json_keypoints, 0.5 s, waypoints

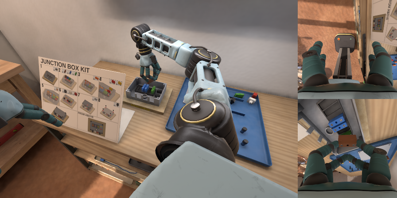R 368 -569 128, -32 3 -95, -25 -97 5, 36, tips 18 -26 130, 19 27 131, -19 4 124, -19 -5 125. L 408 -53 266, 0 0 -100, 0 -100 0, 112, tips 19 66 131, 19 -66 131, -19 -66 131, -19 66 131. Base. Head -59 45. Camera 95 -73 543, 36 -60 -71, -86 -51 0
{"right": {"points": [405.9, -573.4, 241.4, 375.0, -542.0, 126.2, 360.7, -596.6, 129.0], "thumb": [18.2, -25.6, 130.2], "index": [18.6, 27.0, 131.4], "middle": [-18.6, 4.4, 124.5], "ring": [-18.6, -5.2, 124.9]}, "left": {"points": [408.5, -52.8, 386.0, 408.4, -118.4, 265.9, 408.4, 13.3, 266.1], "thumb": [18.6, 66.1, 131.0], "index": [18.6, -66.1, 131.1], "middle": [-18.6, -66.1, 131.0], "ring": [-18.6, 66.1, 131.0]}, "base": [0.0, 0.0, 0.000], "head": [-1.031, 0.786]}

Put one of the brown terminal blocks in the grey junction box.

{"right": {"points": [475.3, -542.7, 224.1, 420.9, -531.2, 115.8, 427.7, -572.2, 116.0], "thumb": [18.3, 8.4, 114.2], "index": [19.6, -24.9, 96.4], "middle": [-18.6, -21.9, 104.1], "ring": [-18.6, 22.0, 104.4]}, "left": {"points": [409.1, -53.1, 385.6, 408.9, -118.7, 265.5, 408.9, 13.0, 265.8]}, "base": [0.1, 0.0, 0.000]}
